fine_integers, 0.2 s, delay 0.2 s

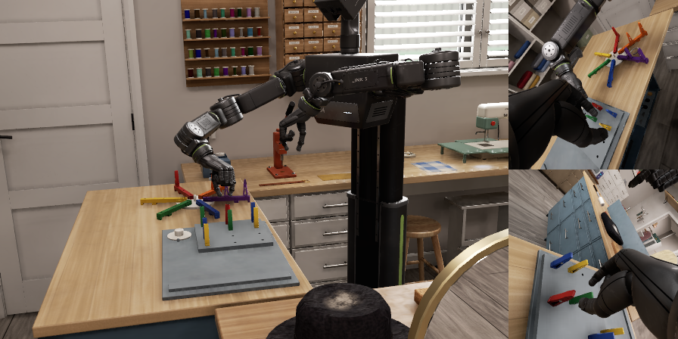R 570 -35 116, 12 24 -96, -42 89 17, 12, tips 13 22 104, 12 57 106, 5 37 62, -8 34 55, -18 32 50. L 422 100 246, 0 0 -100, -47 88 0, 12, tips 13 -22 105, 12 -57 106, 6 -37 62, -9 -33 56, -18 -33 50. Base. Camera 1462 1163 557, -62 -74 -24, -76 65 -4
56998,-3480,11573,-6164,28911,3184,1199,1268,2198,10449,1226,5661,10554,537,3653,6186,-794,3403,5537,-1818,3236,4978,42228,9965,24618,-7554,30472,9,1203,1273,-2221,10480,1222,-5690,10563,571,-3679,6234,-853,-3342,5565,-1770,-3309,5028,0,0,0

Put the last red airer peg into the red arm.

56706,-2978,9870,-6904,28415,2745,1195,1201,2192,10458,1211,5627,10550,533,3660,6139,-799,3336,5544,-1732,3287,5023,42232,9953,24615,-7539,30460,14,1162,1264,-2232,10480,1208,-5668,10560,567,-3693,6241,-856,-3341,5557,-1743,-3311,5046,10,8,-1
